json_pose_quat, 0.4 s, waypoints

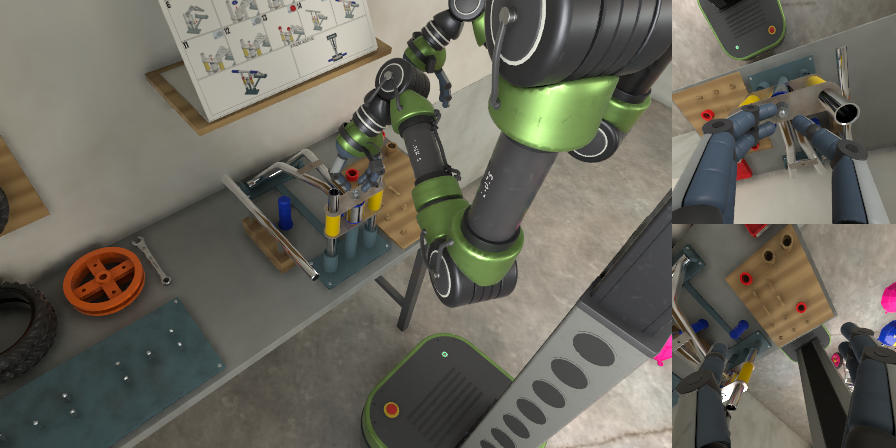R 455 -127 303, 0 0 -100, -54 -84 0, 126, tips 0 -74 146, 12 69 148, -12 69 147. L 397 122 252, -1 0 -100, 46 89 0, 17, tips 0 18 145, 12 -16 147, -12 -16 146. Base. Camera -62 656 960, 44 -46 -77, -69 -72 4
{"right": {"position": [0.455, -0.127, 0.303], "rotation": [0.002, 0.960, -0.280, 0.000], "gripper": 0.126, "thumb": [0.000, -0.074, 0.146], "index": [0.012, 0.069, 0.148], "middle": [-0.012, 0.069, 0.147]}, "left": {"position": [0.397, 0.122, 0.252], "rotation": [0.003, -0.235, -0.972, 0.000], "gripper": 0.017, "thumb": [0.000, 0.018, 0.145], "index": [0.012, -0.016, 0.147], "middle": [-0.012, -0.016, 0.146]}, "base": [0.000, 0.000, 0.000]}

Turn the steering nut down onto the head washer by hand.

{"right": {"gripper": 0.109, "thumb": [0.000, -0.063, 0.145], "index": [0.012, 0.061, 0.147], "middle": [-0.012, 0.061, 0.147]}, "left": {"position": [0.396, 0.122, 0.242], "rotation": [-0.003, -0.231, -0.973, -0.002], "gripper": 0.010, "thumb": [0.000, 0.013, 0.143], "index": [0.012, -0.011, 0.145], "middle": [-0.012, -0.013, 0.145]}}
